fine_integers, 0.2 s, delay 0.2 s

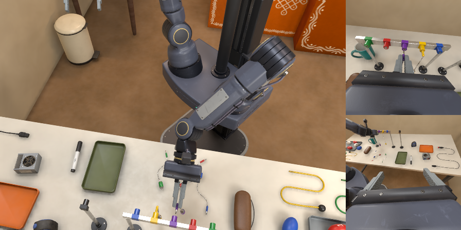R 358 -412 402, 55 67 -50, 77 -64 -1, 110. L 581 333 218, 70 50 -50, 58 -81 0, 6. Camera 783 520 1090, -39 -41 -83, -72 69 0
35784,-41191,40238,-21810,-10148,-12491,11000,58122,33264,21753,-23672,-7632,-13660,557

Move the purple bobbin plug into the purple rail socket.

35795,-41188,40234,-21809,-10155,-12501,11000,58248,33147,21737,-23667,-7623,-13665,0
